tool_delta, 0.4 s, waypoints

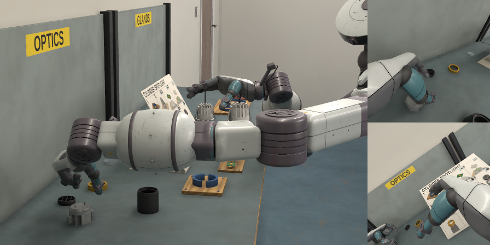R 78 355 1907, -72 31 -63, -69 -21 69, 119, tips 21 -14 152, 30 130 154, 6 130 155. L -258 521 1515, 25 84 49, 88 1 -48, 35, tips 22 -18 153, 23 -93 154, 9 -54 91. Base. Camera 600, 0 22 97, 100 -1 0

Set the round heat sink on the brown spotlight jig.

R500500500t500500500i500500500m500500500 L466508470496499503514t500507500i499487501m500500502 B500500500
